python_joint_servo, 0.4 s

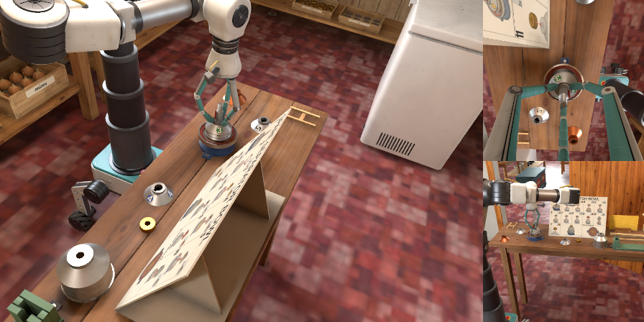R joints 68 56 -83 126 73 -88 -82, 462 -211 92, 0 0 -100, -88 48 0, 28, tips 0 -20 199, 17 10 199, -17 10 199. Torso joints 466. Base. Camera 750 -942 715, -20 69 -70, 92 38 11
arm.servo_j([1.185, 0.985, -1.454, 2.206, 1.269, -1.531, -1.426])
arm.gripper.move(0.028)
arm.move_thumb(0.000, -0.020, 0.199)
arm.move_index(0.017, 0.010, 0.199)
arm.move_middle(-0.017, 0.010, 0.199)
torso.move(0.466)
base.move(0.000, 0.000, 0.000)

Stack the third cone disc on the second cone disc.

arm.servo_j([1.211, 0.992, -1.433, 2.224, 1.305, -1.559, -1.420])
arm.gripper.move(0.029)
arm.move_thumb(0.000, -0.021, 0.199)
arm.move_index(0.019, 0.011, 0.199)
arm.move_middle(-0.019, 0.011, 0.199)
